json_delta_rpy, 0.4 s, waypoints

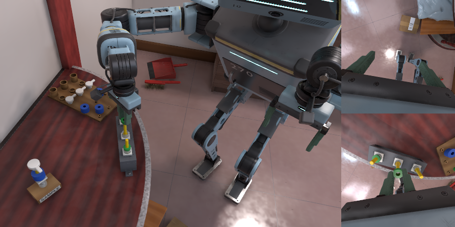R 539 -239 153, 0 -1 -100, -14 -99 1, 21. L 380 206 297, 0 0 -100, 0 -100 0, 110. Base. Camera 961 229 805, -59 -40 -70, -63 77 9

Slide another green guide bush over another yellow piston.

{"right": {"position": {"x": -1.0, "y": 0.6, "z": -23.9}, "grip": 0.08}, "base": {"forward": 0.0, "left": -0.1, "turn_left": 0.0}}
